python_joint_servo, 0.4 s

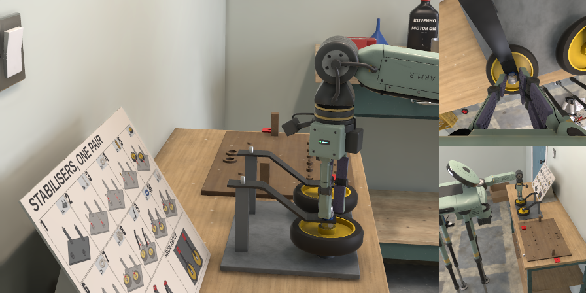R joints -90 111 80 97 67 97 15, 619 297 106, 0 0 -100, -43 -90 0, 24. Torso joints 580. Base. Camera 785 1391 551, 2 -95 -30, -100 -2 0
arm.servo_j([-1.564, 1.941, 1.389, 1.696, 1.177, 1.689, 0.254])
arm.gripper.move(0.024)
torso.move(0.580)
base.move(0.000, 0.000, 0.000)

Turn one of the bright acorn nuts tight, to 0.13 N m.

arm.servo_j([-1.565, 1.950, 1.393, 1.696, 1.173, 1.685, -0.628])
torso.move(0.578)
